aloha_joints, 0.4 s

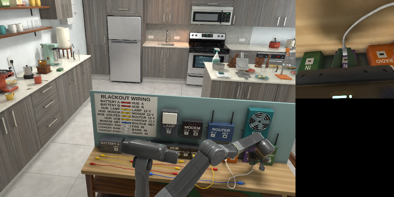R joints 54 61 27 25 75 -56, 550 -611 51, 50 0 -87, 0 100 0, 12. Torso joints 313. Base. Camera -668 -74 983, 91 11 -40, 13 -99 2
[0.934, 1.061, 0.464, 0.432, 1.309, -0.984, 0.11, 0.313, 0.000, 0.000, 0.000]

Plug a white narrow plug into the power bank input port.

[0.891, 1.122, 0.318, 0.280, 1.465, -0.892, 0.00, 0.313, 0.000, 0.000, 0.000]
